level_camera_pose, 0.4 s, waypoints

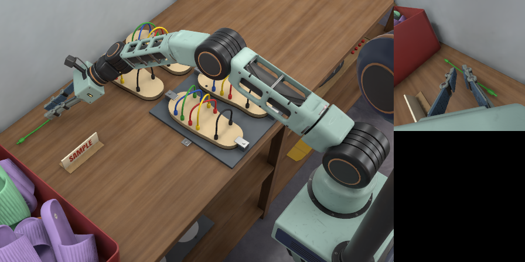R -418 1127 914, -78 60 -16, -20 -1 98, 20. Base. Camera 1191, 0 80 60, 100 0 0
R396782478422560484480499598020 B500500500

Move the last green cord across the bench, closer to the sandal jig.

R389792478421559485480499598020
